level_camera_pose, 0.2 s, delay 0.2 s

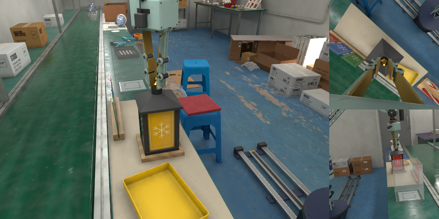R -31 278 691, 0 100 0, 72 0 -69, 29. Base. Camera 551, -1 49 87, 100 2 0
R492570423500600500572500431029 B500500500

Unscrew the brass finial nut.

R492569423500600500600500491000
